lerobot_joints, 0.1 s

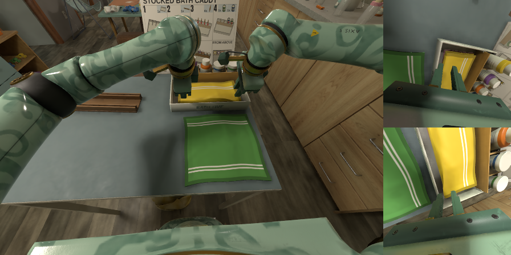R joints 110 45 -98 111 -131 94 -50, 549 -196 91, 35 0 -94, 94 -1 35, 20. L joints 92 10 -75 93 103 -123 28, 551 -2 92, 35 -1 -94, 94 -1 35, 20. Torso joints 256. Base. Head -4 55. Camera 173 -5 410, 57 -4 -82, -7 -100 0
{"right_j1.pos": 110.5, "right_j2.pos": 45.4, "right_j3.pos": -97.6, "right_j4.pos": 110.6, "right_j5.pos": -131.1, "right_j6.pos": 94.0, "right_j7.pos": -50.3, "right_grip.pos": 18, "left_j1.pos": 91.9, "left_j2.pos": 10.4, "left_j3.pos": -74.5, "left_j4.pos": 92.6, "left_j5.pos": 103.3, "left_j6.pos": -123.0, "left_j7.pos": 27.8, "left_grip.pos": 18, "t1.pos": 256.4, "forward.pos": 0.0, "left.pos": 0.0, "turn_left.pos": 0.0, "pan.pos": -3.9, "tilt.pos": 54.9}

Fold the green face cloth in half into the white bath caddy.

{"right_j1.pos": 111.6, "right_j2.pos": 45.5, "right_j3.pos": -97.4, "right_j4.pos": 110.7, "right_j5.pos": -129.4, "right_j6.pos": 95.7, "right_j7.pos": -51.6, "right_grip.pos": 18, "left_j1.pos": 93.4, "left_j2.pos": 10.4, "left_j3.pos": -74.7, "left_j4.pos": 92.6, "left_j5.pos": 106.8, "left_j6.pos": -124.1, "left_j7.pos": 29.0, "left_grip.pos": 18, "t1.pos": 256.4, "forward.pos": 0.0, "left.pos": 0.0, "turn_left.pos": 0.0, "pan.pos": -3.8, "tilt.pos": 54.9}
